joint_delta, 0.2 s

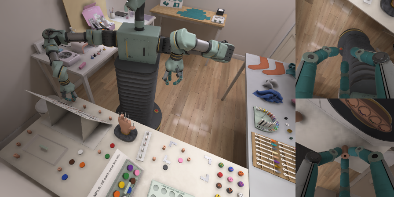R joints 103 76 -123 116 -121 83 -62, 376 -420 34, 0 0 -100, -21 -98 0, 14, tips 0 -15 147, 14 8 147, -13 7 147. L joints 116 52 -83 118 -112 135 -25, 375 249 324, -1 0 -100, 70 -71 -1, 28, tips 0 22 147, 19 -11 147, -19 -11 147. Torso joints 315. Base. Camera 1009 195 844, -68 -7 -73, -16 99 6

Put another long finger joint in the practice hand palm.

R500500500500500500500486t500509496i489494494m512493493 L500500500500500500500501i500500500m500500500 B500500500
